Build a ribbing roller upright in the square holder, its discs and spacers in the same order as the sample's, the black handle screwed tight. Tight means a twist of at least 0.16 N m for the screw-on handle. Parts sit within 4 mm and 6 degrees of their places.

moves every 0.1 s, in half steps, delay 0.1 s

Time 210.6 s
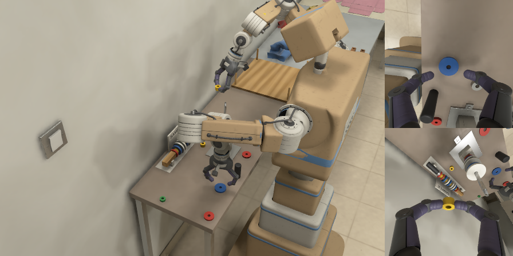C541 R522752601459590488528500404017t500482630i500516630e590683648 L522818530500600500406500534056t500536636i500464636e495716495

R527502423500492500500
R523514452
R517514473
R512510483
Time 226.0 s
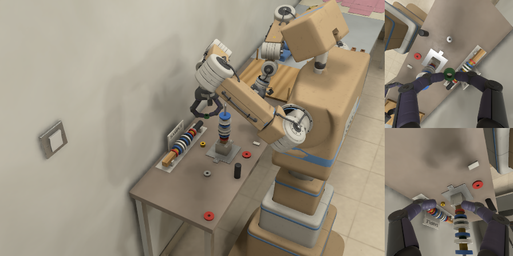C541 R555794610462591483542500409045t500469630i500530631e600708668 L511758566500600500401500486017t500518630i500484629e515675512

L572482570
L555502553
L535510533502500499500
L521510519
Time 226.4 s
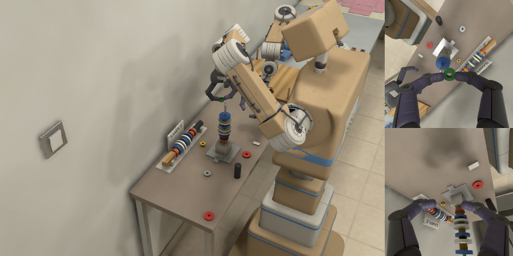C541 R556794610462591483542500409045t500469630i500530631e600708668 L526753581499600499401499483017t500518629i500484629e527673526

L513506510
L509502505
L506498501
L503498497
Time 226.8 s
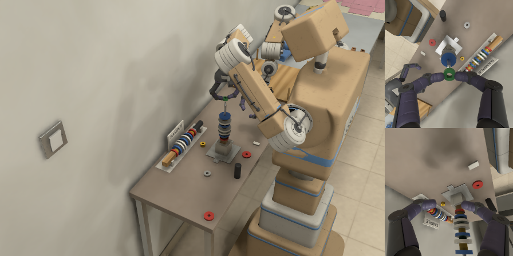C541 R555794610462591483542500409045t500469630i500530631e600708667 L529755585500600500401500483017t500518630i500484629e529674529

hold
Li500510495
hold
hold
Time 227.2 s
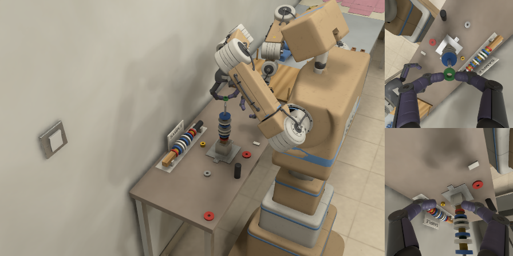C541 R555794610462591483542500409045t500469630i500530631e600708668 L529755585500600500401500483017t500518630i500484629e529674529

hold
hold
L501498494
L499498493
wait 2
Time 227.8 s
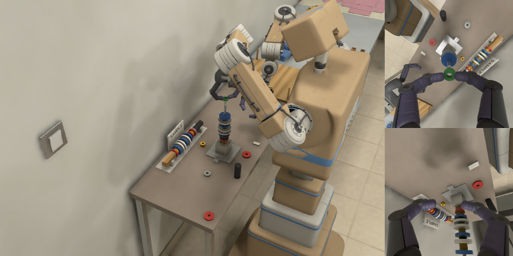C541 R555794610461591483542500409045t500469630i500530631e600708668 L529755584500600500401500483017t500518630i500485629e529674529

hold
L502506496501500494500
L502514496501500489500
L502524496
L500534497502500496500
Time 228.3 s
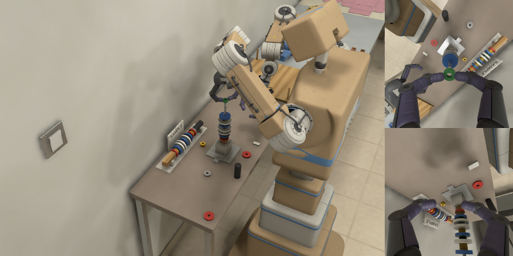C541 R555794610461591483542500409045t500469630i500530631e600708668 L529757584505600500401505483017t500518630i500485629e527676528

L502546496
L502552496
L502558496
L502558496
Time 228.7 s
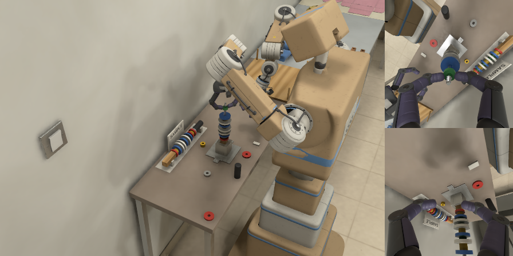C541 R555794610461591483542500409045t500469630i500530631e600708668 L529768584506600500402506483017t500518630i500485629e522682530

L500536497
hold
L502498496
hold
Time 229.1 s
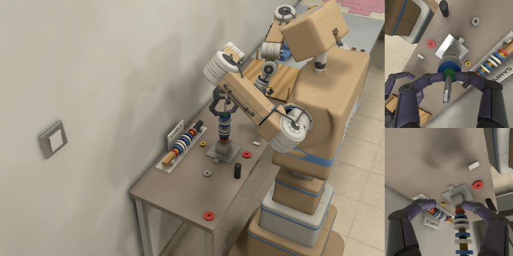C541 R555794610461591483542500409045t500469630i500530631e600708668 L529774584506600500402506483017t500518630i500485629e520686531

Lt500496499i500507496
Lt500499500i500503499
L500496497t500501500i500499500
L502494496t500503499i500497500
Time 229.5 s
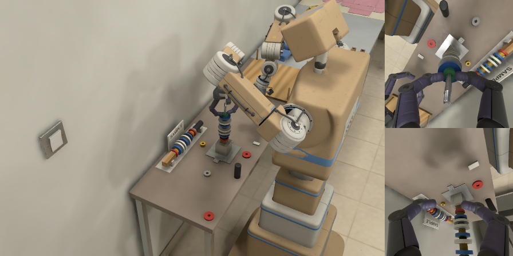C541 R555794610462591483542500409045t500469630i500530631e600708668 L529774584506600501402506483018t500519630i500484629e520686531

L502494490t500505500i500495500
L506492466t500513499i500486500
L508492438t500510500i500488501e474484456
L504500414500504500500t500506500
